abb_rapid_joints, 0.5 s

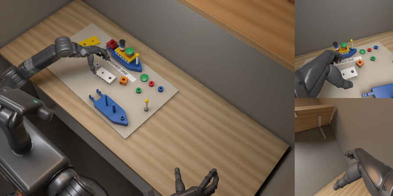R joints 16 51 67 134 66 -91 70, 327 -472 405, 86 38 -33, 49 -80 34, 96, tips 15 -12 123, 21 106 124, 4 106 125, -13 107 122, -28 104 102. L joints 48 43 -26 109 51 -80 51, 547 212 135, 8 -42 -91, -99 -12 -4, 82, tips 15 2 124, 21 -95 126, 4 -95 125, -12 -96 122, -27 -93 108. Torso joints 249. Base. Camera -60 -574 1405, 41 33 -85, 67 -74 3
T_ROB_R: MoveAbsJ [16.5,51.3,67.5,134.4,65.9,-90.8,69.9], vmax, fine, tool0;
T_ROB_R: g_MoveTo 96.0;
T_ROB_R: Set_thumb [14.9,-12.0,123.1];
T_ROB_R: Set_index [21.1,105.6,124.2];
T_ROB_R: Set_middle [3.9,106.3,125.3];
T_ROB_R: Set_ring [-12.5,106.7,121.6];
T_ROB_R: Set_little [-28.1,104.4,102.2];
T_ROB_L: MoveAbsJ [48.2,43.3,-25.7,109.0,51.4,-80.0,51.1], vmax, fine, tool0;
T_ROB_L: g_MoveTo 81.8;
T_ROB_L: Set_thumb [14.7,1.7,124.3];
T_ROB_L: Set_index [21.1,-95.1,125.5];
T_ROB_L: Set_middle [4.0,-95.2,125.3];
T_ROB_L: Set_ring [-12.4,-96.2,121.6];
T_ROB_L: Set_little [-27.0,-93.3,107.6];
Set_torso [248.6];
Set_base [0.0,0.0,0.0];

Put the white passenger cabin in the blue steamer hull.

T_ROB_L: MoveAbsJ [47.7,39.9,-32.4,99.6,46.3,-75.5,42.1], vmax, fine, tool0;
T_ROB_L: g_MoveTo 81.9;
T_ROB_L: Set_thumb [14.6,2.2,124.4];
T_ROB_L: Set_index [21.0,-95.3,125.8];
T_ROB_L: Set_middle [4.1,-95.3,125.3];
T_ROB_L: Set_ring [-12.5,-96.2,121.6];
T_ROB_L: Set_little [-28.1,-96.2,106.6];
Set_base [0.0,0.1,0.0];
